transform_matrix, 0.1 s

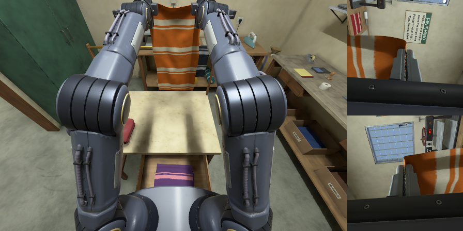R 738 -101 1485, 100 6 -3, -3 0 -100, 2. L 739 96 1484, 100 -7 -3, 3 0 100, 2. Base. Head 0 50. Camera 51 0 1599, 64 0 -77, 0 -100 0
right matrix: 0.063 -0.029 0.998 0.738 -0.998 0.002 0.063 -0.101 -0.004 -1.000 -0.029 1.485; gripper: 0.002
left matrix: 0.072 0.034 0.997 0.739 0.997 -0.004 -0.072 0.096 0.001 0.999 -0.034 1.484; gripper: 0.002
base: 0.000 0.000 0.000
head: 0.000 0.872

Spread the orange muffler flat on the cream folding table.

right matrix: 0.062 -0.045 0.997 0.764 -0.998 0.002 0.063 -0.102 -0.005 -0.999 -0.044 1.454; gripper: 0.000
left matrix: 0.072 0.048 0.996 0.765 0.997 -0.004 -0.072 0.096 0.000 0.999 -0.048 1.453; gripper: 0.000
head: 0.002 0.871
